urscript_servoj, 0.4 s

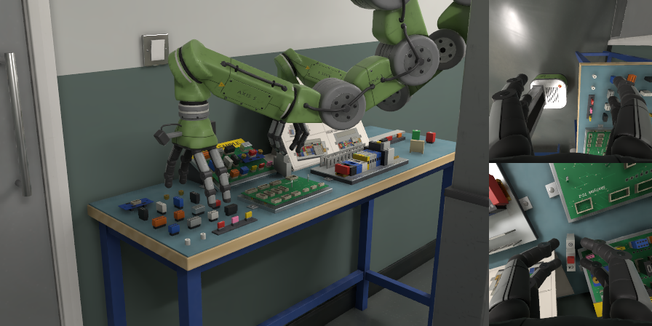R joints -20 16 18 74 128 137 75, 525 -32 93, 0 0 -100, 29 96 0, 32, tips 18 -24 147, 18 24 147, -18 23 147, -18 -24 146. L joints 58 -24 71 66 119 150 -123, 279 519 163, 0 0 -100, 100 -4 0, 126, tips 18 74 147, 18 -74 147, -18 -74 147, -18 74 147. Torso joints 831. Base. Camera -567 1185 545, 69 -66 -29, -69 -72 -1
servoj([-0.3556, 0.2856, 0.3078, 1.2842, 2.2305, 2.3993, 1.3157]) # right
rq_move(191) # right
set_thumb([0.018, -0.024, 0.147]) # right
set_index([0.018, 0.024, 0.147]) # right
set_middle([-0.018, 0.023, 0.147]) # right
set_ring([-0.018, -0.024, 0.146]) # right
servoj([1.0195, -0.4107, 1.2409, 1.1525, 2.0686, 2.6142, -2.1384]) # left
rq_move(0) # left
set_thumb([0.018, 0.074, 0.147]) # left
set_index([0.018, -0.074, 0.147]) # left
set_middle([-0.018, -0.074, 0.147]) # left
set_ring([-0.018, 0.074, 0.147]) # left
set_torso([0.831])
set_base([0.000, 0.000, 0.0000])

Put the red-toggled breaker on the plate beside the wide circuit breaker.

servoj([-0.3553, 0.3045, 0.2342, 1.2641, 2.3225, 2.2646, 1.4077]) # right
rq_move(190) # right
set_middle([-0.018, 0.024, 0.147]) # right
set_ring([-0.018, -0.024, 0.147]) # right
